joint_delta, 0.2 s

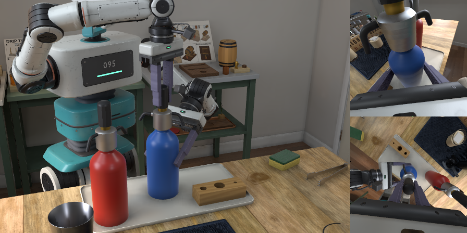R joints 131 9 -109 69 -48 96 46, 470 -41 304, 0 0 -100, 14 -99 0, 33. L joints 43 24 -38 110 -109 75 -19, 470 -40 121, 19 -77 -61, -97 -24 0, 95. Torso joints 394. Base. Camera 1322 -760 700, -69 62 -37, 67 74 0

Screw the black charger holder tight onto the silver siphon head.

R522492461500534482738490 L501500499500499501502489 B500500500
